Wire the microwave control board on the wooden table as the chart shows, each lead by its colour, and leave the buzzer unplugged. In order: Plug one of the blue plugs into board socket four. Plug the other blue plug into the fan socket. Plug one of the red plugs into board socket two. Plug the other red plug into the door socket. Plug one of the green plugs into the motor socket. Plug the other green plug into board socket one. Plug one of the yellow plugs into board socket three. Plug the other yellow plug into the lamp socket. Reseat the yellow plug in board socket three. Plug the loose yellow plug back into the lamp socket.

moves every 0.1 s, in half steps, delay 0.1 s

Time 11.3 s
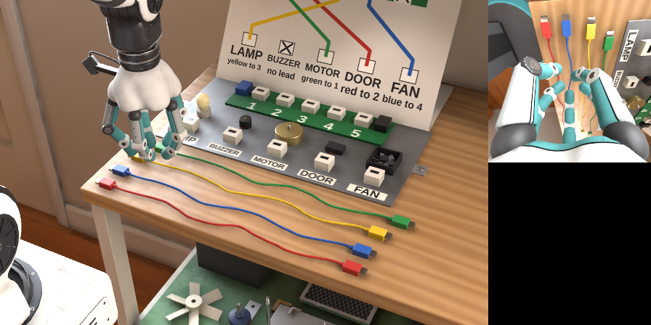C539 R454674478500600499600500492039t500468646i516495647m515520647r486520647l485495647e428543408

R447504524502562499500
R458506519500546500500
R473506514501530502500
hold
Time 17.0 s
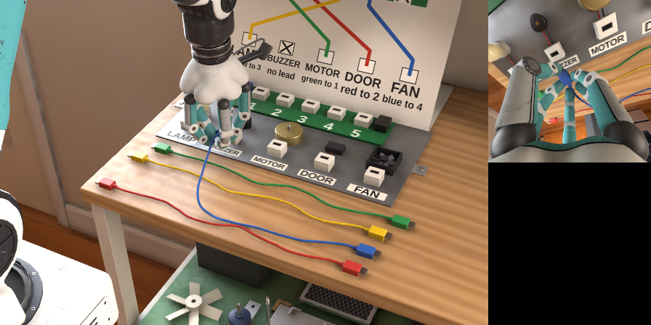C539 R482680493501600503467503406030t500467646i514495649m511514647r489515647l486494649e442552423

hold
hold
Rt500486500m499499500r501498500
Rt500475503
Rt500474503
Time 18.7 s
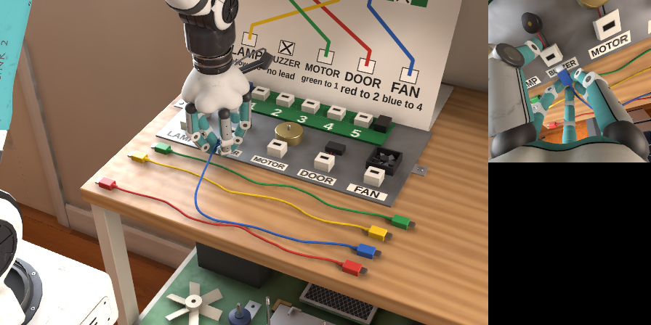C539 R482684492501600503466503406055t500427647i515495650m510513647r490513647l486494650e443554425

R503500505
R504494507
R504490507
R504490507498500501500
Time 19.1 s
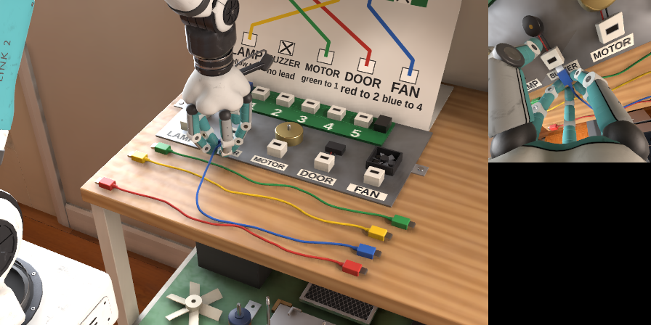C539 R482685493501600503466503406055t500427647i515495650m510513647r490513647l486494650e444554426

R505490506
R505492506
R503492505498500501500
R503492505
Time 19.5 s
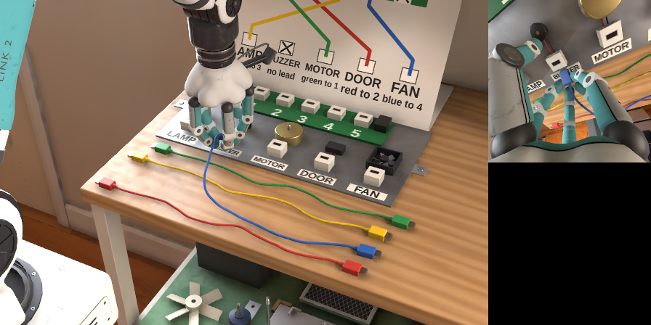C539 R483683495500600502466502406055t500427647i515496650m510513647r490513647l486494649e444555426

R504494507
R504494507498500501500
R504492507
R504492507
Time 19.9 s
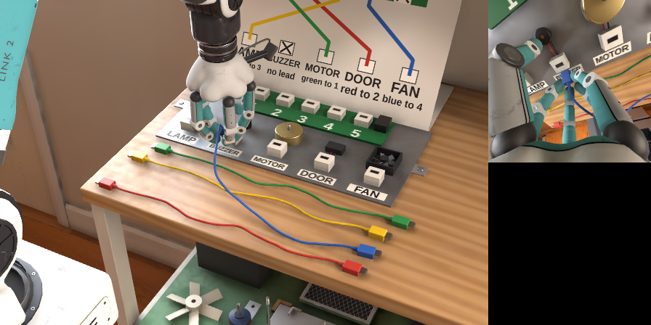C539 R484682497500600500466500406055t500427647i515496650m510513647r490513647l486494650e444556428

R503494505
R503496505
R505496506
R505496506
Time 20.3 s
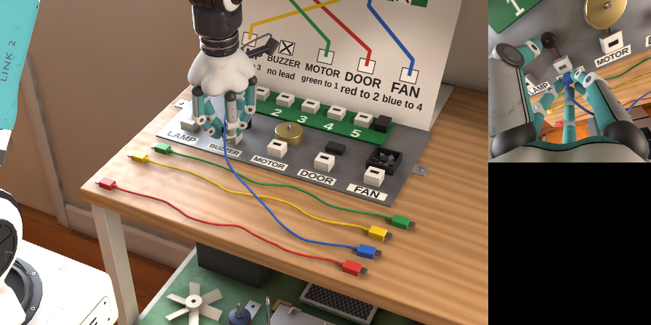C539 R484681499500600500466500406055t500427647i515496650m510513647r490513647l486494650e445556428

R504498507
R502502504
R502506499
hold
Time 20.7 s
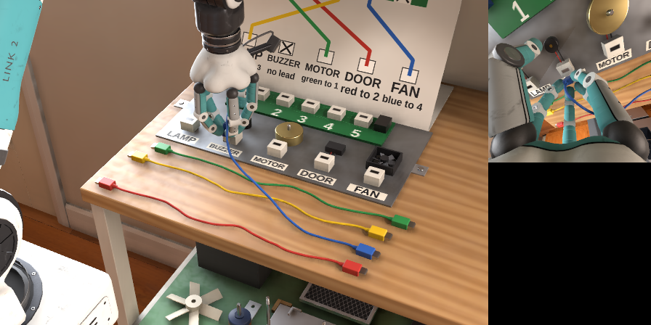C539 R485681500500600500466500406055t500427647i515496650m510513647r490513647l486494650e445557429

hold
hold
R498490496
R498482496
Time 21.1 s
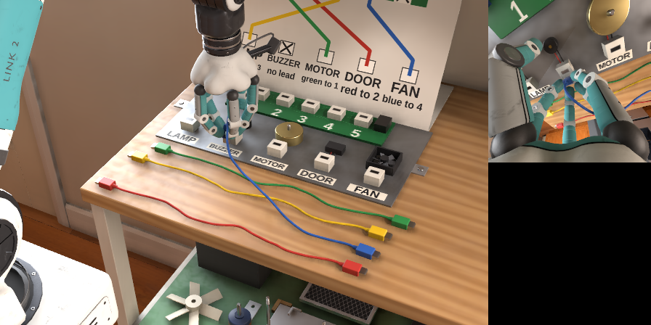C539 R485682500500600500466500406055t500427647i515496650m510513647r490513647l486494650e445557430

R502480499
R505482506
R513488521
R518494531
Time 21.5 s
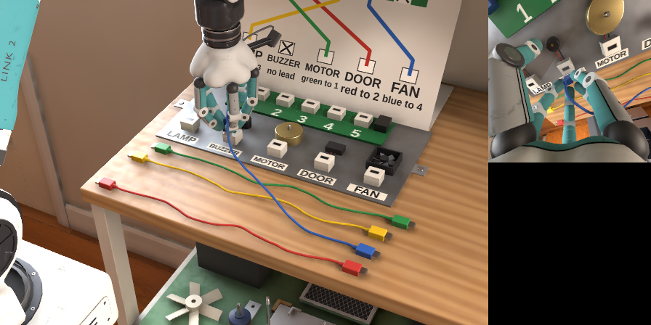C539 R486678502500600500466500406055t500427647i515495650m510513647r490513647l486494650e445557429

R520500535
R516502532
R508506521
R503510505
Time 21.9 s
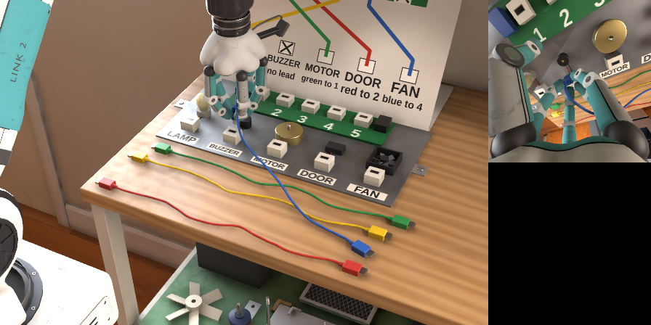C539 R489678509500600500466500406055t500427647i515495650m510513647r490513647l486494650e447561433

R501512497
R499510494
R497504490
R495498485
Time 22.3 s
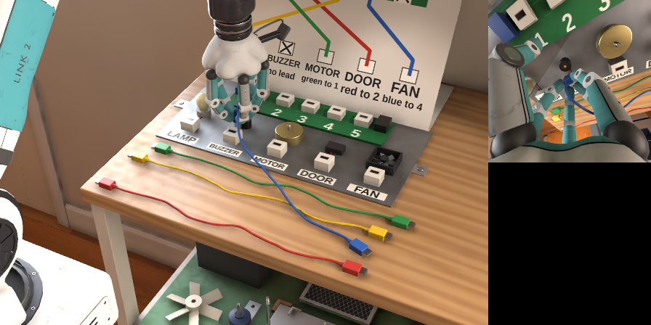C539 R489681509500600500466500406055t500427647i515495650m510513647r490513647l486494650e448562435

R496494484
R498494487
R497496490
R497498490
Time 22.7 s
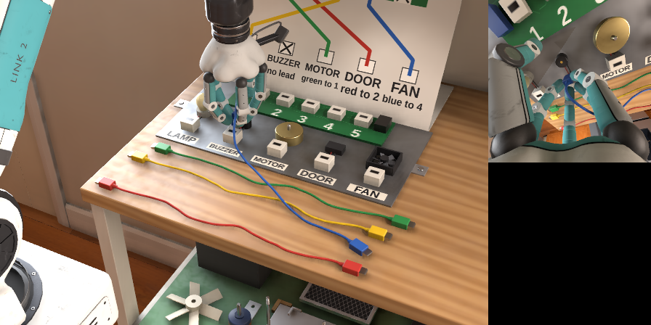C539 R489680507500600500466500406055t500427647i515495650m510513647r490513647l486494650e447560433

R498504492
R500508496
hold
hold
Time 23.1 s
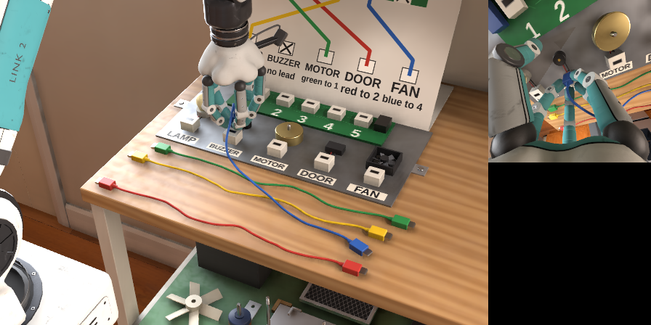C539 R488682506500600500466500406055t500427647i515495650m510513647r490513647l486493650e447560433

hold
hold
R500500500
R503500501
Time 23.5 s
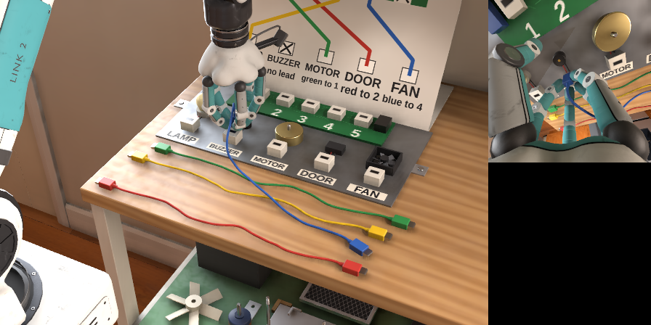C539 R488682506500600500466500406055t500427647i515495650m510513647r490513647l486493650e447560433

hold
hold
hold
Rt500527500
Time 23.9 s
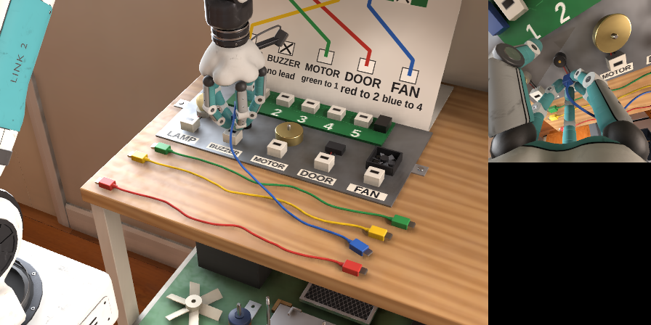C539 R488682506500600500466500406055t500427647i515495650m510513647r490513647l486493650e447561433

Rt500521503
Rt500517503l504500498
Rt500513502i497500499
Rt500516501
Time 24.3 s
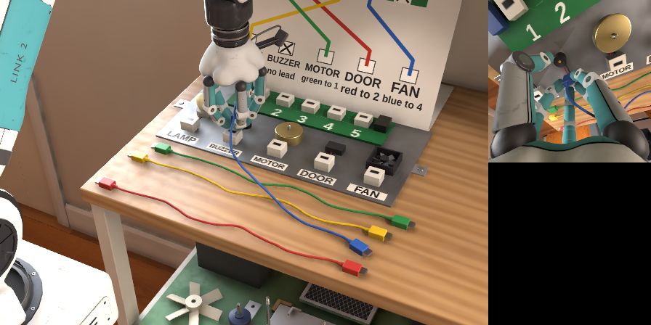C539 R488682506500600500466500406041t500448650i515495650m510513647r490513647l486493649e447561433

Rt500518500l504500499
Rt500518498
Rt500519497
hold
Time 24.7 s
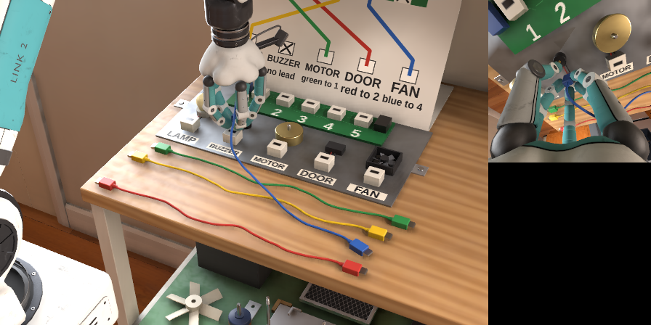C539 R488682506500600500466500406026t500470649i515495650m510513647r490513647l486493650e447561433

hold
hold
hold
Rt500514497i495502497m495493498r506493497l505506496
hold
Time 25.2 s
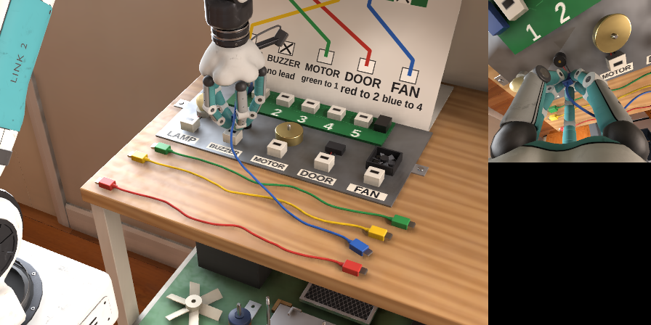C539 R488682506500600500466500406019t500481647i515495650m510513647r490513647l486493650e447561433

Rt500514496i495501497m494492497r506492497l505504496
Rt500516494i496498498m494491496r505492497l505500498
Rt500517493m494490495r506491496l505499498
Rt500518492m494490494r506491495
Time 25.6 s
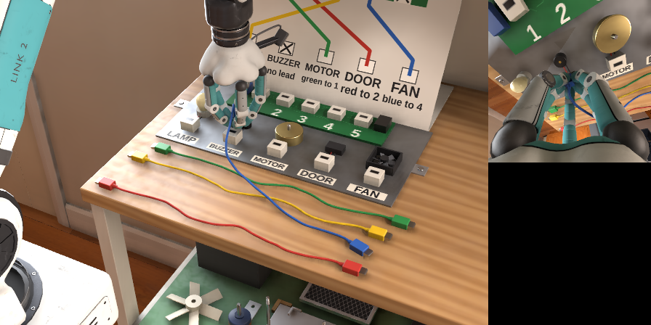C539 R488682506500600500466500406009t500488648i515497649m507511647r493510647l486497649e447561433

R498502496498500501500
hold
hold
hold
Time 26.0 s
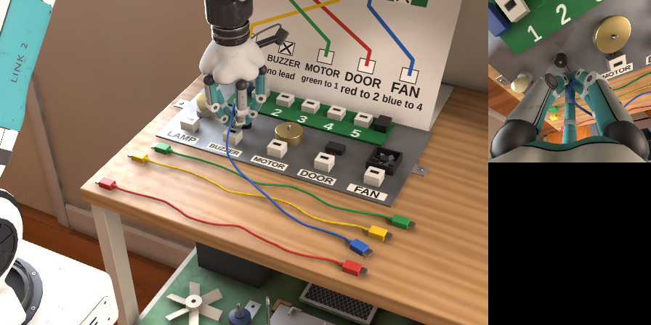C539 R488681507500600500466500406008t500489649i515497649m507511648r494510647l486496649e447561433

R500494496
R501486497
R502478499
R504470498502500499500
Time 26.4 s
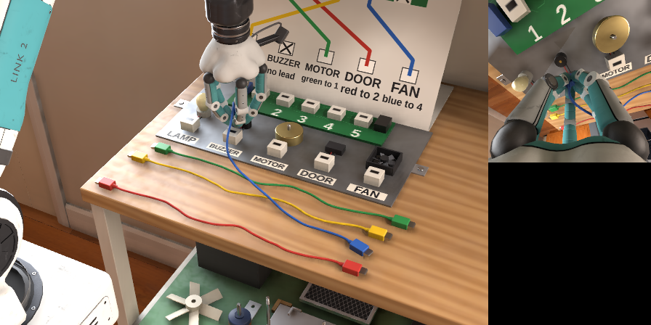C539 R489680507500600500466500406008t500489649i515497649m507511648r494510647l486496649e447560433

R515464499512500494500
R530462503521502487500
R555470508522502486500
R576482513521502489500
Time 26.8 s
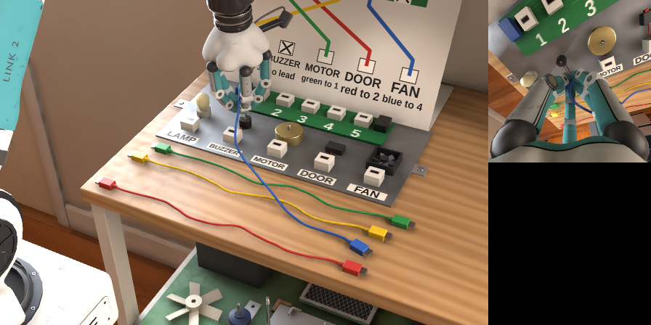C539 R492673508505600508466509407008t500489649i515497649m507511648r494510647l486496649e445556428

R587492517515504495500
R590496517507504496500
R590498517504504498500
R587498517502504499500
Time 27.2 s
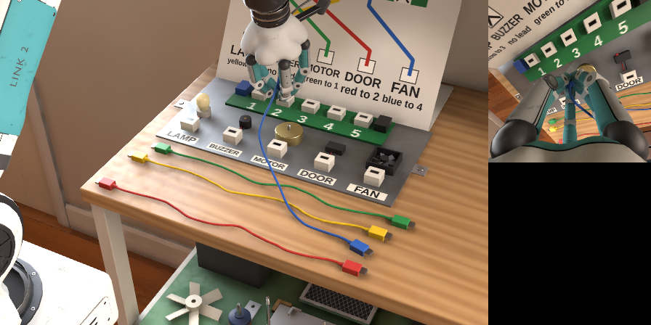C539 R510671512510598519464521409008t500489649i515497649m507511648r494510647l486496649e452559428

R584502516498504501500
R574508514493502504500
R551518512481502512500
R529524508472502516500
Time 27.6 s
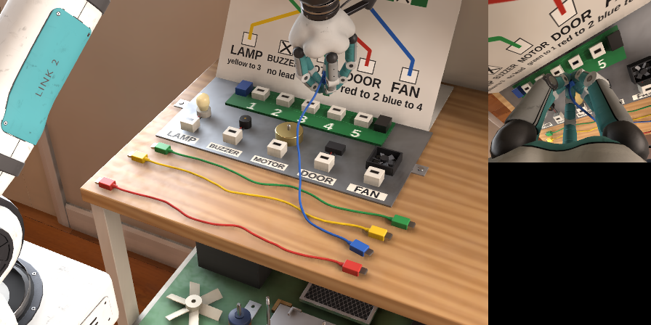C539 R529672516509598516462518409008t500489649i515497649m507511648r494510647l486496649e463570434

R513520503479500511500
R502510499
hold
hold
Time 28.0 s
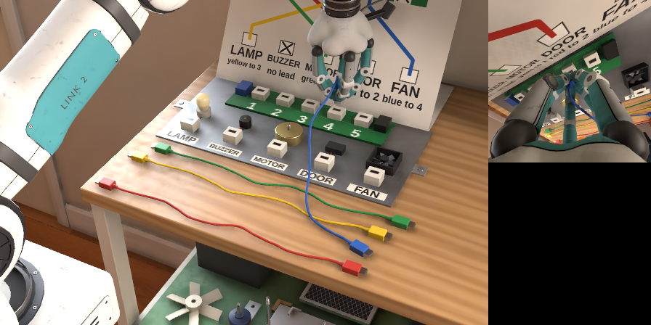C539 R533676517500600502460502408008t500489649i515497649m507511648r494510647l486496649e469583441

hold
hold
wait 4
R498502496
R496508497
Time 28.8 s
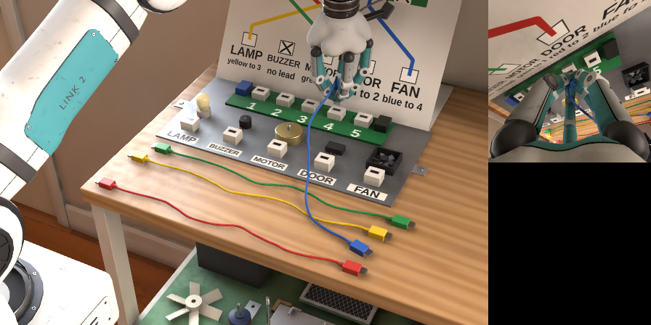C539 R532676517501600502461502408008t500489649i515497649m507511648r494510647l486496649e469583441

R497508499
R499506498
R501506497
R499508498
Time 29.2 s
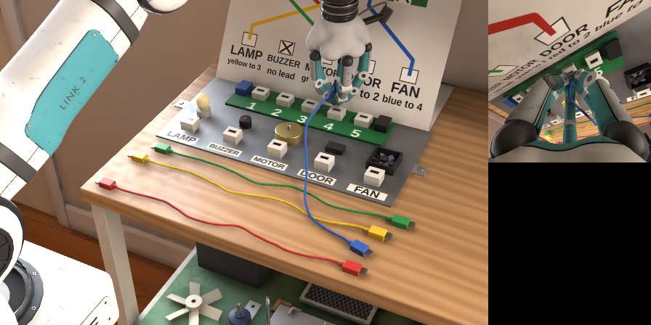C539 R532678517501600502461502408008t500489649i515497649m507511648r494510647l486496649e469584442

R499510498
R499510498
hold
hold
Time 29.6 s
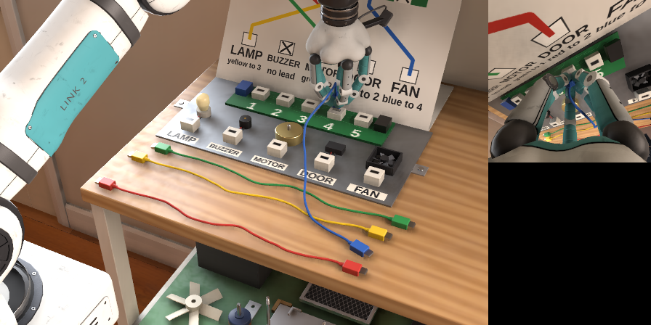C539 R532680517501600502461502408008t500489649i515497649m507511648r494510647l486496649e469584442

R499508498
R498510496
R498512496
R497518495
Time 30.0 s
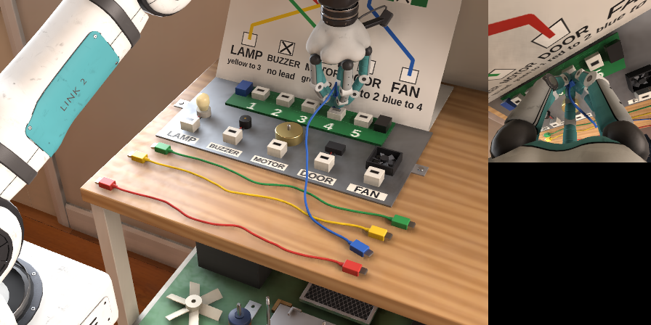C539 R532680517501600502461503408008t500489649i515497649m507511647r494510647l486496649e469584442

R497520495
R497520495
hold
hold
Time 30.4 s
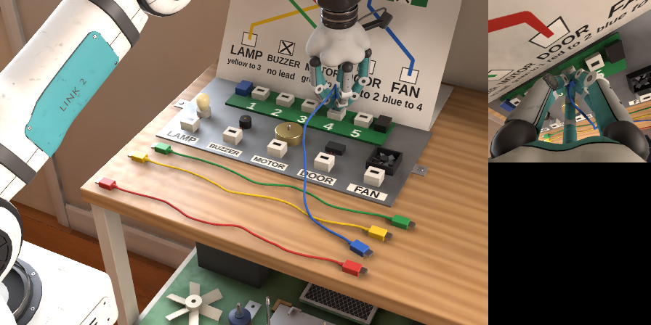C539 R532681517501600503460503408008t500489649i515497649m507511647r494510647l486496649e469585442

hold
R497512495
hold
R496514493
R495516494
R497516495
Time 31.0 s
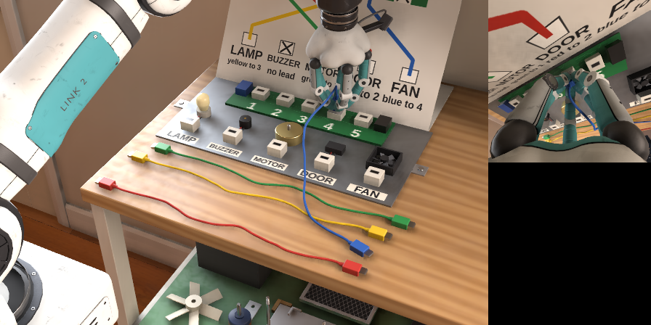C539 R532682517501600503460503408008t500489649i515496649m507511647r494510647l486496649e469585442

R500516496
hold
R497516495
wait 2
R498504496
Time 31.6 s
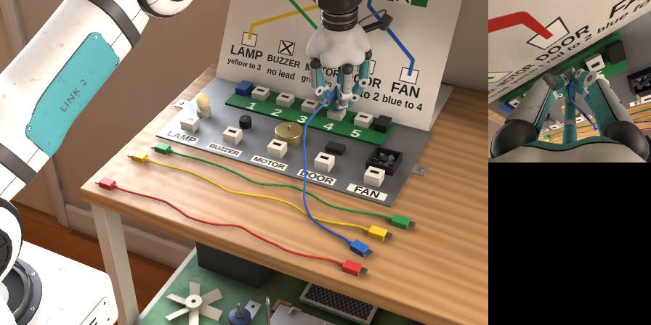C539 R532682517501600503460503408008t500489649i515496649m507511647r494510647l486496649e469585442

R498494496
R498492496500500500500
hold
hold
